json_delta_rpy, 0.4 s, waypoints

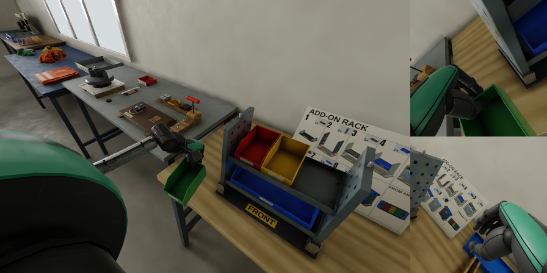R 427 -340 316, 37 12 -92, 88 28 39, 22, tips 15 28 125, 21 65 126, 4 65 125, -13 65 121, -27 67 109. L 430 351 126, 0 0 -100, -100 4 0, 0, tips 16 -39 124, 21 -53 126, 5 -53 124, -12 -50 122, -28 -50 109. Base. Head 36 38. Camera 82 50 634, 63 46 -63, 58 -81 -1

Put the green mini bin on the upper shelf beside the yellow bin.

{"right": {"position": {"x": 0.1, "y": -0.2, "z": -0.2}, "thumb": {"thumb_x": 0.0, "thumb_y": 0.1, "thumb_z": 0.0}, "index": {"index_x": -0.4, "index_y": 0.0, "index_z": 0.1}, "middle": {"middle_x": 0.0, "middle_y": -0.5, "middle_z": 0.0}, "little": {"little_x": -0.3, "little_y": 0.6, "little_z": 0.0}}, "left": {"position": {"x": 0.0, "y": -0.3, "z": 0.3}, "rotation": {"roll": 0.0, "pitch": 0.1, "yaw": 0.0}, "thumb": {"thumb_x": 1.6, "thumb_y": -16.8, "thumb_z": -6.4}, "index": {"index_x": -1.0, "index_y": 10.2, "index_z": -4.0}, "middle": {"middle_x": 0.1, "middle_y": 2.4, "middle_z": -1.2}, "ring": {"ring_x": -0.4, "ring_y": 1.2, "ring_z": -0.9}, "little": {"little_x": 0.2, "little_y": -0.6, "little_z": 0.0}}, "base": {"forward": -37.0, "left": -58.7, "turn_left": 3.3}}
